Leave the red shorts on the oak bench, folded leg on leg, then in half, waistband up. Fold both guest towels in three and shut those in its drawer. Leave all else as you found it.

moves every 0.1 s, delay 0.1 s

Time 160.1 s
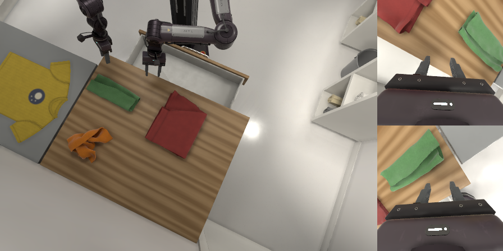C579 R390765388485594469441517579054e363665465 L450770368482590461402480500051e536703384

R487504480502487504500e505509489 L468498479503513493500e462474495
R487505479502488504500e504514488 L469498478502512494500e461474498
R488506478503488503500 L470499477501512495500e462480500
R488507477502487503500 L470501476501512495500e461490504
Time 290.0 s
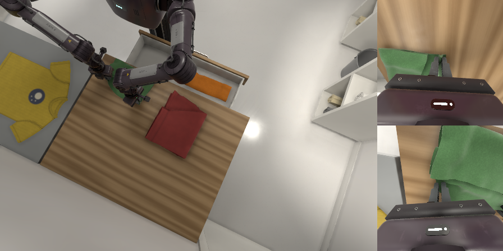C579 R387788372500600500598500482006e333682406 L430788338500600499449499414007e492678335

R504502501500500500500 L503502504
hold
hold
hold
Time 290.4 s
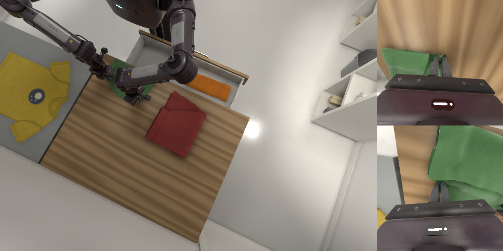C579 R388788372500600500598500482004e334681405 L431788340499600500448499414004e493677335

hold
hold
R501497501500496500500 L502497502
R501490501500492500500 L503491503500499499500
R501482502500488500500 L503484505
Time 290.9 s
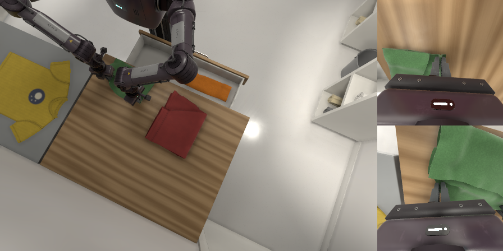C579 R388787372500600500599500486004e334681405 L431787340500600500449500414004e493677335

R500477502500485500500 L503479506500499500500
R500476502500484500500 L504479506500498500500
R501477501500483500500 L504480506500498500500
R501478501500483500500 L504481507500498500500
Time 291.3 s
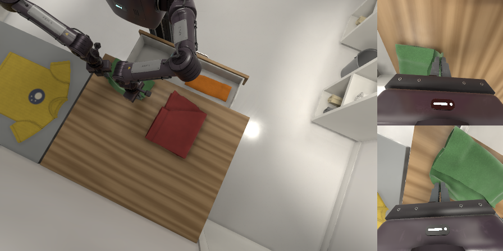C579 R389776372500600500599500512004e333673408 L433778342500600500451500413004e497672336

R500479502500484500500e503483504 L504482506
R501480503500484500500 L504483507500498500500
R501480503500483500500 L504482507
R501479503501483500500 L504481507500498500500e504489504
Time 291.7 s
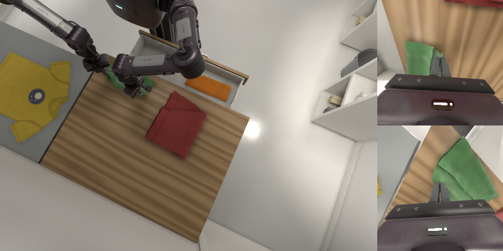C579 R389768373500600500594500533004e333668410 L434771344500600499453499412004e500670337

R501479502500484500500 L504481508
R501479503500484500500 L504481508500498500500
R502478504500483500500 L504480508
R503477504500483501500 L505478508500498500500
